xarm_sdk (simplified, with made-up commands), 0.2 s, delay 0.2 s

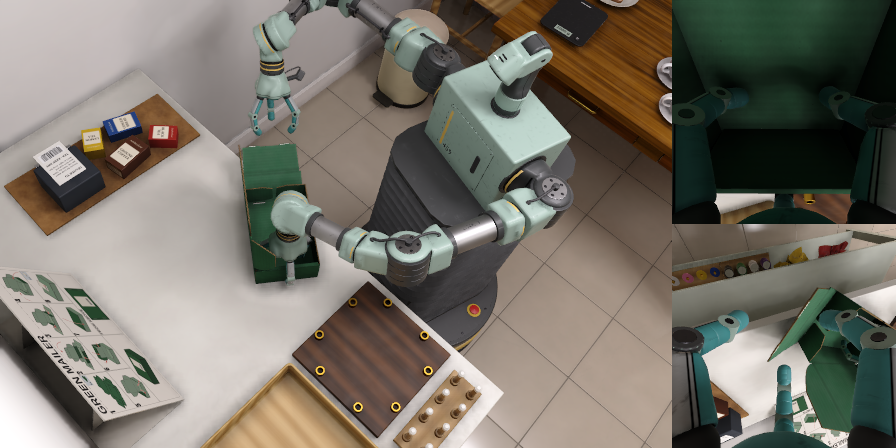R 420 -357 124, 14 38 -92, 33 86 40, 79, tips 0 -48 147, 41 24 147, -41 24 147. L 553 -28 18, 2 5 -100, -98 -18 -3, 77, tips 0 47 146, 40 -25 145, -39 -23 147. Base. Camera 953 569 1489, -33 -38 -86, -86 50 11
right.set_servo_cartesian([420.1, -357.0, 124.1, 156.3, -0.1, 159.2])
right.set_gripper_position(475)
right.move_thumb(0.0, -47.9, 146.6)
right.move_index(41.3, 23.9, 146.7)
right.move_middle(-41.1, 24.1, 147.1)
left.set_servo_cartesian([553.0, -27.8, 17.7, -178.5, 2.7, -79.6])
left.set_gripper_position(461)
left.move_thumb(0.0, 47.4, 146.1)
left.move_index(40.1, -24.5, 145.1)
left.move_middle(-39.2, -22.5, 146.8)
base.move(0.0, 0.0, 0.0)

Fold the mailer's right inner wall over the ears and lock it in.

right.set_servo_cartesian([432.7, -347.8, 64.6, 155.0, -0.2, 159.7])
right.set_gripper_position(479)
right.move_thumb(0.0, -48.2, 147.3)
right.move_index(41.5, 24.1, 146.7)
right.move_middle(-41.3, 23.8, 147.1)
left.set_servo_cartesian([552.9, -25.1, 4.4, -177.7, 4.0, -79.7])
left.set_gripper_position(456)
left.move_thumb(0.0, 44.9, 146.5)
left.move_index(42.1, -24.4, 146.3)
left.move_middle(-38.1, -21.7, 146.7)
base.move(0.0, 0.1, 0.0)
